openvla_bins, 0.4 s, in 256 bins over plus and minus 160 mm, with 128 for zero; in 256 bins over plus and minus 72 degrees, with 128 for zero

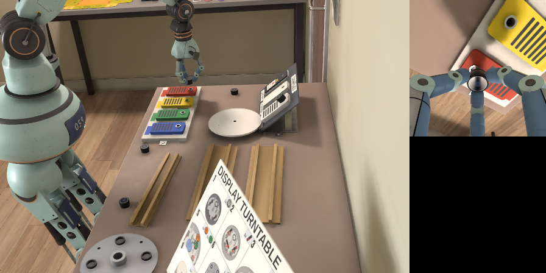R -58 -205 1723, 9 85 52, -99 5 9, 23, tips 0 -19 146, 17 10 146, -17 9 146. Base. Camera 803, -10 -84 -53

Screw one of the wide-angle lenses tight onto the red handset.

129 128 132 128 125 127 15 128 128 128 128 128 128 128 128 128 128 128 128
